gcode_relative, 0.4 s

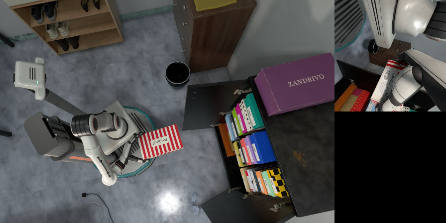R 150 -247 632, 83 -35 -44, 38 92 -1, 136, tips 23 -18 172, 31 153 173, 6 152 174, -17 158 167, -39 149 144. Base. Camera 233 -496 1987, 13 26 -96, 81 -59 -5

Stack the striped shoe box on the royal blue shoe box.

G91 G1 X0.5 Y-0.6 Z-0.4 A0.0 B0.0 C0.0 S134.1
M100 (middle) -0.9 0.7 -0.5
M100 (little) 0.6 -1.0 1.0
M100 (base) 64.2 -69.3 -9.1
